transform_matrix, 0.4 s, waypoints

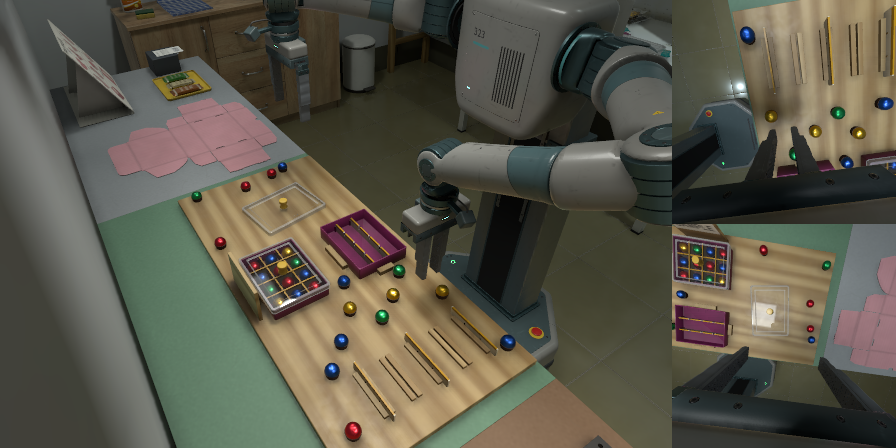R 500 -295 266, 0 0 -100, 0 -100 0, 128. L 458 202 89, 0 0 -100, 100 0 0, 26. Base. Camera 965 698 791, -39 -66 -64, -85 53 -3
right matrix: 1.000 -0.001 -0.002 0.500 -0.001 -1.000 0.001 -0.295 -0.002 -0.001 -1.000 0.266; gripper: 0.128
left matrix: 0.004 1.000 0.003 0.458 1.000 -0.004 -0.003 0.202 -0.003 0.003 -1.000 0.089; gripper: 0.026
base: 0.000 0.000 0.000

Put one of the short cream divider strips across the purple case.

right matrix: 1.000 -0.001 -0.002 0.499 -0.001 -1.000 0.000 -0.295 -0.002 0.000 -1.000 0.267
left matrix: 0.003 1.000 0.000 0.450 1.000 -0.003 0.004 0.329 0.004 0.000 -1.000 0.074
